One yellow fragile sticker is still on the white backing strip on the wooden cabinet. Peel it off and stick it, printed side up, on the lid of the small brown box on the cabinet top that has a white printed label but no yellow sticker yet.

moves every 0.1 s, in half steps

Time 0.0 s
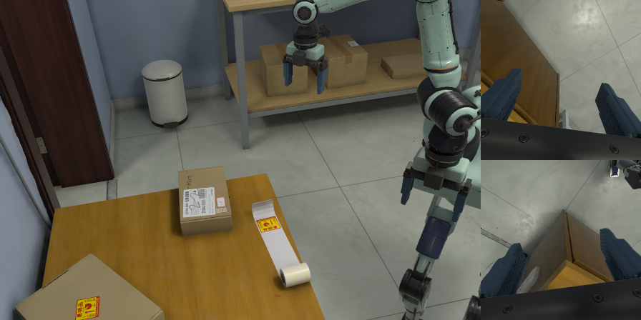C537 R541668561500600500583500445094e611589543 L594675436500600500583500445094e666604453

L500500500500500500496
R494504487500504500500 L489502505495504503500
R485512467500508500494 L475508512486510512493
R472524437500516500500 L454516524474518522500
R459534412500522500497 L433522533463526530493
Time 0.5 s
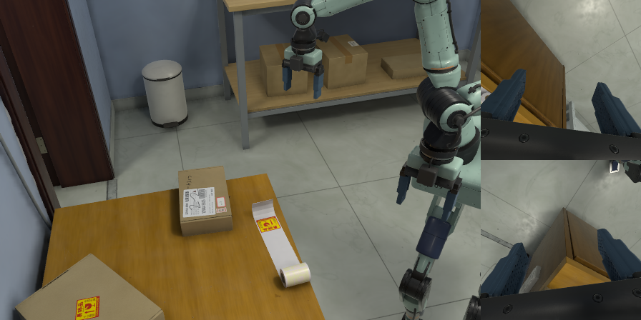C537 R538670555500600500580500440085e609589543 L590677438493599492580501440077e666603455

R453540392500528500500 L417524542455532538500
R449542382500532500496 L409526547452536540494
R447544379500532500500 L406524550450538544500
R448544378498532501497 L405524553450540544493
R446544377498532501500 L405522555450540544500
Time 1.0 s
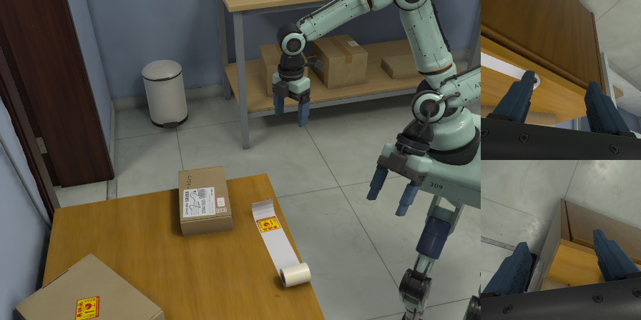C537 R528678533500600500566500425078e599593542 L572682446462586465563497423064e663600465

R447544379498532501496 L406522557450540544494
R450542384500530500500 L411520558453536542500
R455538395500528500500 L422516553459534535500
R460534406500526500497 L432514549463530530493
R459536404498526501500 L432514546461530531500
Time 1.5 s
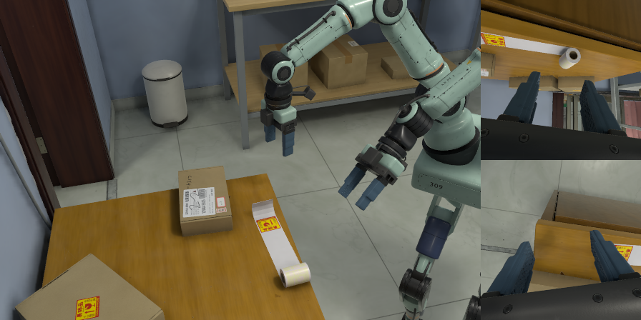C537 R519686511501600500550500413071e584600538 L556685456434560455546486412051e654603486

R455538395498528501496 L422516553457534536494
R448542385498530501500 L414516561453538542500
R447544379501530502500 L406514569453540544493e425578515
R452542390501528502500 L407514570451540545500e423590521
R461536408501524502500 L410514571451540545497e424600527
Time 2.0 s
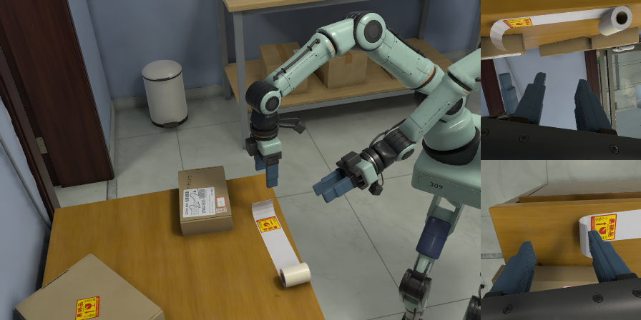C537 R510693491500600500534500406067e571613528 L541688466414529459532469411038e641615491

R473524436498518501500 L421514566455536540500
R485514464498510501497 L435512557462530536500
L457508539474522525500
hold
hold
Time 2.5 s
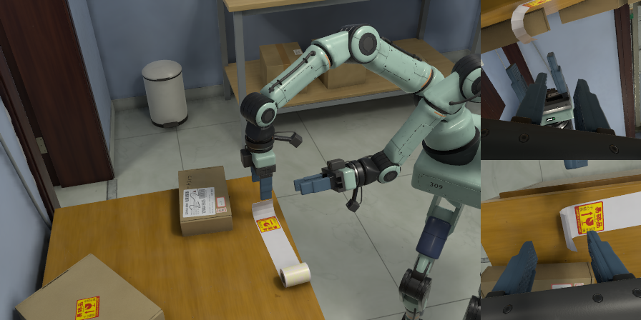C537 R506696483500600500526500403064e567619523 L529691476404501473524454414035e631630495

L497500502497502502500
L499500498
hold
hold
hold
R500524493500498500475 L500500500
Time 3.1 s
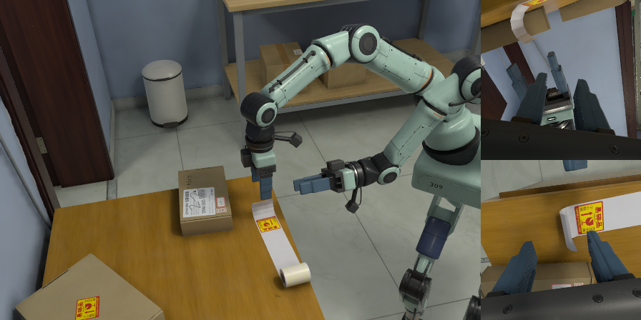C537 R506696483500600500526500403064e567619523 L528691476403500474523453415035e630631495

R503548486500498500466
R503568486
R502568492e482528495
R502550496e486522500
Re491512501
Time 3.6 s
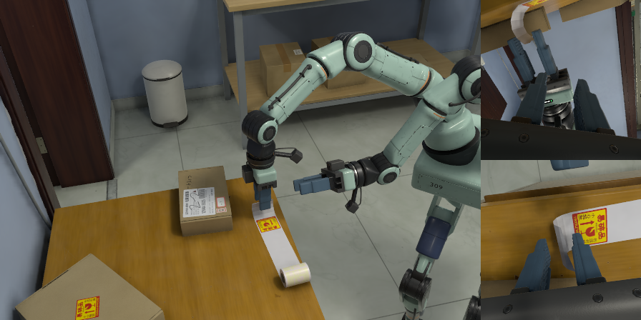C537 R507708481500600500527500404030e564623522 L528691477404500474523453415035e630631495

hold
R499504498500500500470
R500502500
hold
hold
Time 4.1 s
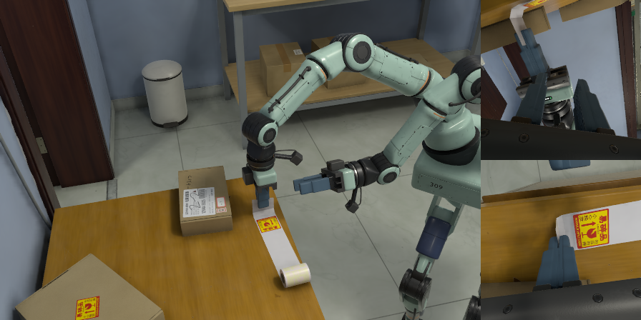C537 R507708481500600500527500404000e564623522 L528691476404500474523453415035e630631495

R500496500
R501482494497500499500
R503462491494500499500
R505434482488500496500
R508414476482500495500
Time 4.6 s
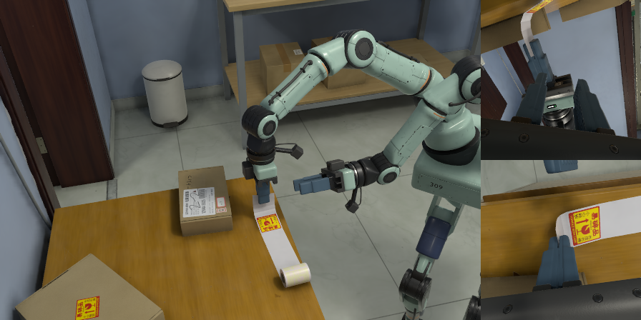C537 R507702479501600496527496404000e565622522 L528691476404500474523453415035e630631495

R508404466476500492500
R512404458470500491500
R511414456470500491500
R510430462473500492500
R506454474
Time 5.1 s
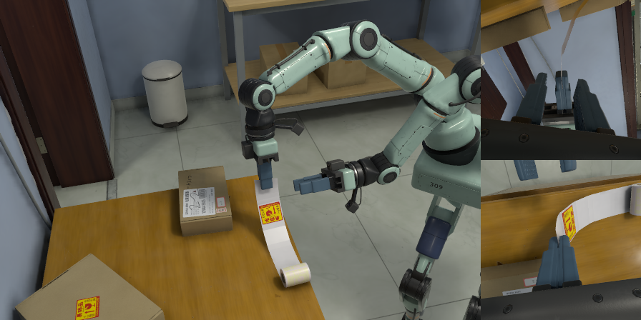C537 R509685472506597478526477406000e568617525 L528691476404500474523453415035e630631495

hold
hold
R501498497497500499500
hold
hold
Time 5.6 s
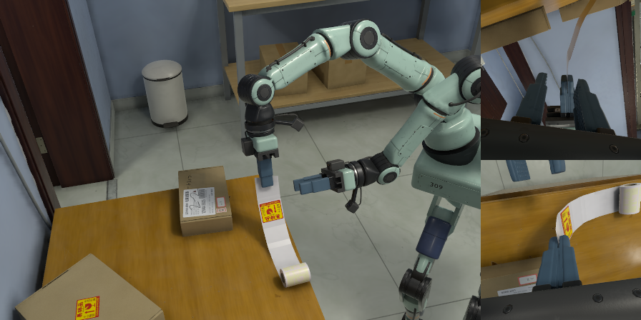C537 R510683471507597475526474407000e568617526 L528691476404500474523453415035e630631495

hold
L463494481508498502500
L429488464515498504495
L406488455515498504500e476552468
L409492463511500502469e476558475
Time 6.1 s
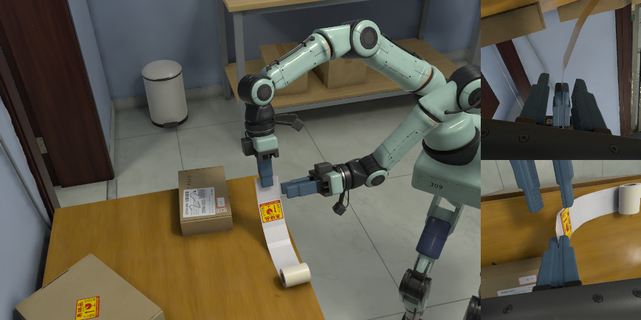C537 R510683471507596475526474407000e568617526 L518689472404500473525459412017e628635491

L437496478
hold
L483496497
R511502498501498497521
hold
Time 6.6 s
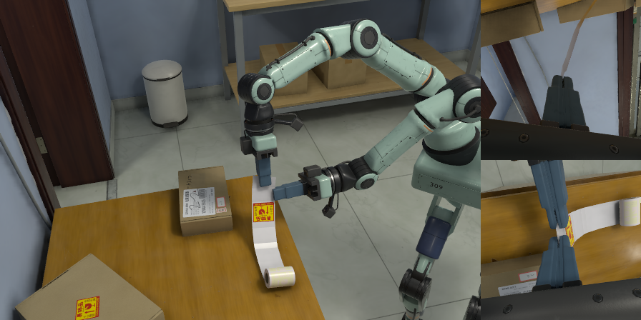C537 R508683471505597474526474407000e568617526 L513689470404500473525460412000e626641490

hold
hold
hold
hold
hold
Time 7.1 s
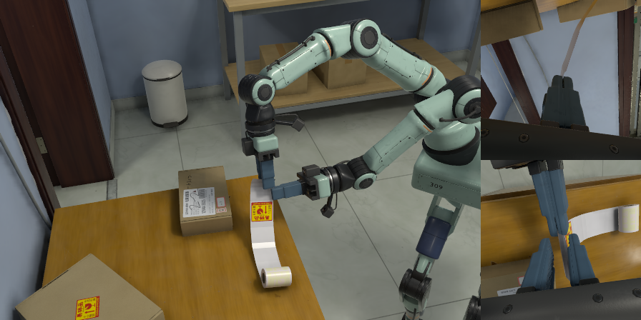C537 R510683471507597475526474407022e568617526 L512689469404500473525460412000e626641490

R499490503
R499480506 L500500500497500499500
R499468503 L500500500481500496500
R501462497500500500497 L498502501460500491500
R504470485 L498502501434500482500
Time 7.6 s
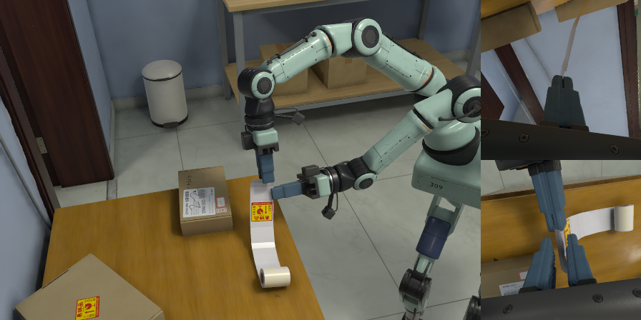C537 R510678471507597475526474407019e569616526 L512689469404500473523449417000e626641491

R506482474499500498500 L500504500413500475500
R509492467 L500504500398500470500e500516560
R510496464 L501508497389500469500
R509498467497500499500 L501506497388500470500
R508500473498500501497 L501506494389500469500
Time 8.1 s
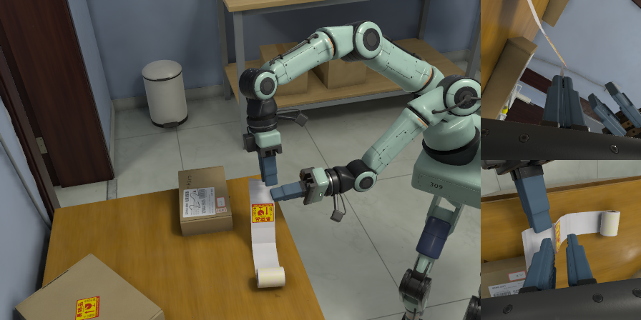C537 R511677465508596474526473407019e568617523 L512691469404500473508405471000e626645501

R505500482 L503506493389500469500
R503500491 L503508491389500469500e500522529
L504508488388500470500e498518516
L504508485388498470500e499512506
L506508484388500470500e498512504
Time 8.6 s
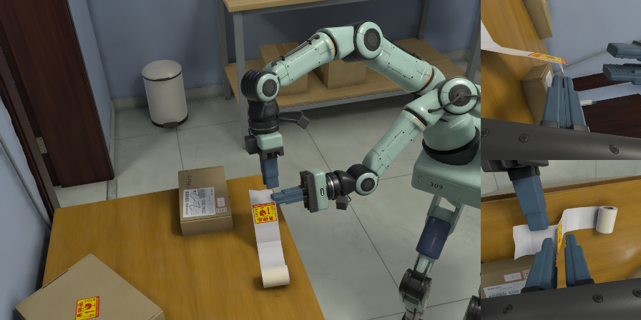C537 R512677463507596474526473407016e568617522 L512692467404500473487412545000e626649507

L505506482388500470500e498510501
L506504481387500468500e498504497
L505502479387498468500e499502496
L506502477388498467500e498502497
L506500477391500468500e499504498
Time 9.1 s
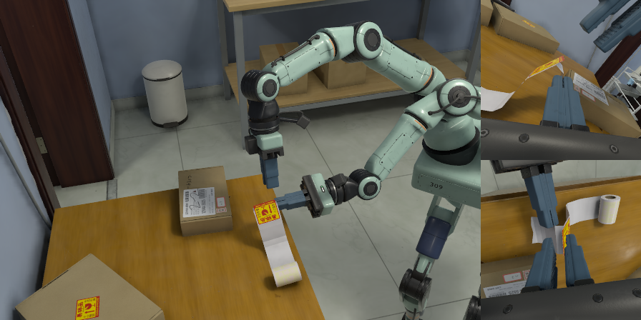C537 R512677463507596474526473407016e568617522 L514693463404500473474472593000e626650507

L505500479403500472500e499500496
L506500484422500478500e499502498
L503498491449500486500
hold
L500500500489500498500
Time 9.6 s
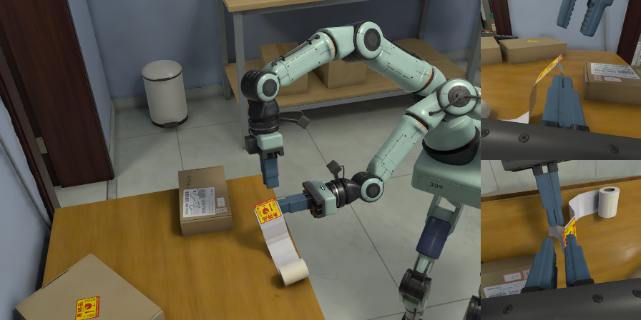C537 R512677463507596474526473407016e568617522 L514692461404500473473516595000e625651507

L500500500
hold
hold
hold
hold
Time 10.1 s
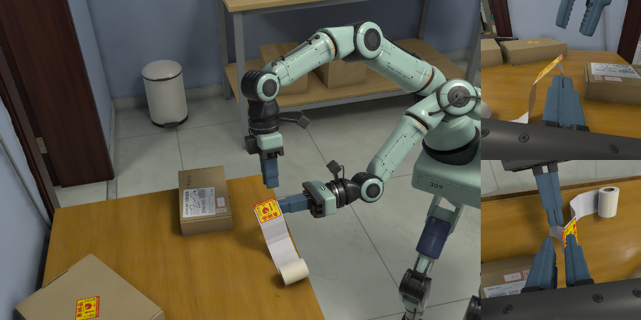C537 R512677463507596474526473407016e568617522 L514692461404500473473517595000e625651507

R499504498494502495500
R495508496486502490500
R492514496477502484500
R489516495469502480500
R488518493464502479500
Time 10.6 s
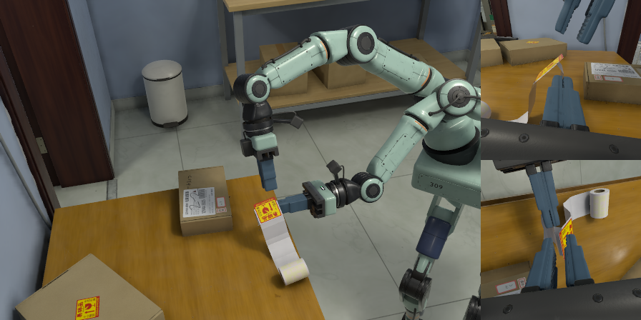C537 R511679462515591462522459411016e566620524 L514692461404500473473517595000e625651507

R487516495463502477500
R487516495461502475500
R487516495461502475500
R485516496461504475500
R487514495461504475500
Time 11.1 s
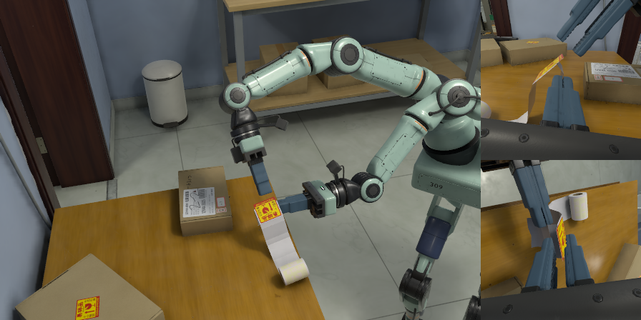C537 R508682461528575440512435425016e559629529 L514692461404500473473517595000e625651507

R488512496467504479500
R489510498472502483500
hold
hold
R499500498496500498500
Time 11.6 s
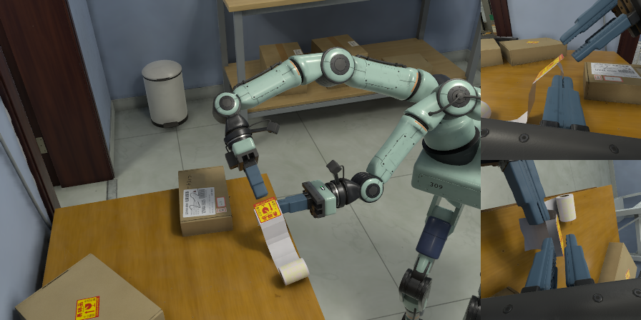C537 R506683461533562429505424435016e555637531 L514692461404500473473517595000e625651507

hold
hold
hold
R502504496
R505508489
R507512486
